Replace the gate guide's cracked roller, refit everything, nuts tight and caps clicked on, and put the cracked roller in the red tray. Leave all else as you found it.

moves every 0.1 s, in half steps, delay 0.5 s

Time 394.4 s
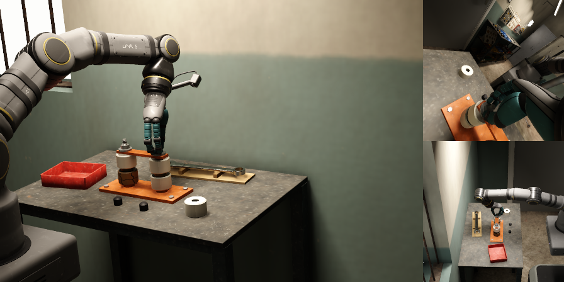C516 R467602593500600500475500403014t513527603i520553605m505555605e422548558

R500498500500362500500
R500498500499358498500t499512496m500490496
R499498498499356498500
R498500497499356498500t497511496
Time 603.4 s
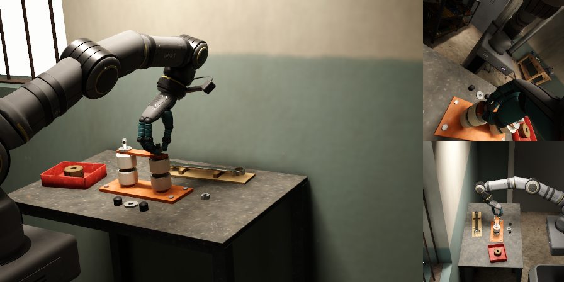C516 R467602593500600500419500441013t512526604i520551605m505551605e445550545

R500498500503642500500t502513496i499493498
R500498500500642500500
R500498500500642500500m500495498
R500498500500642500500
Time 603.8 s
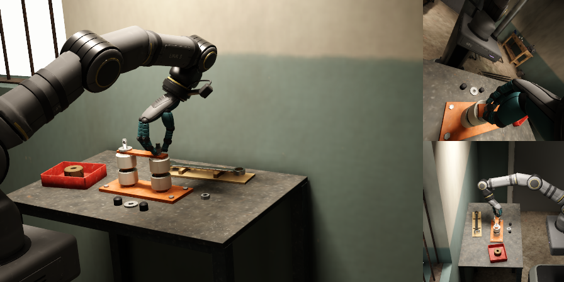C516 R467603593500600500402500480011t512527604i520551605m505551605e447544538

R500498500502640499500
R500498500502640499500
R500498500502632499500
R500498497502614499500
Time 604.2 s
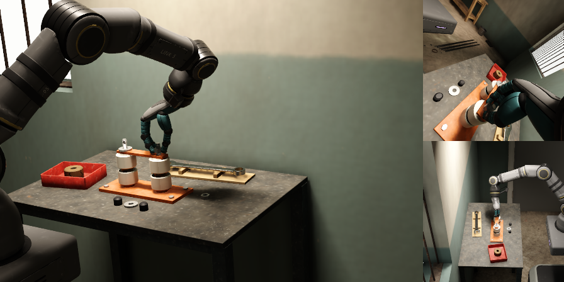C516 R467603593500600500417500556010t512527604i520551605m505549605e443529524

R500498500502594499500
R500498500500582500500
R500498500500576500500
R500498503500574500500
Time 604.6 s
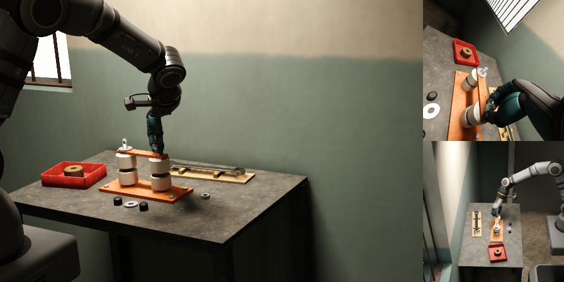C516 R467603593500600499483501599010t512527604i520550605m505549605e429517516

R500498503502572499500
R500498503500572500500
R501500502500586500500
R501498502499610498500
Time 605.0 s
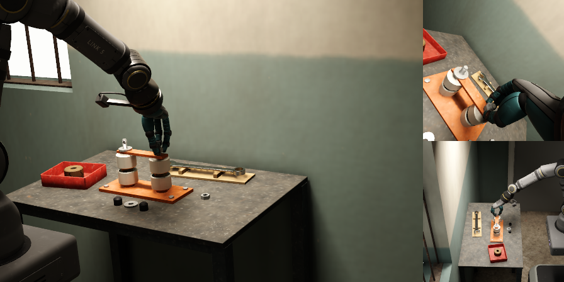C516 R467603592500600499547501588010t512528604i520551605m505550605e415513517

R503498500498628497500
R504496502498640497500
R503498500498642497500
R503498500499642498500
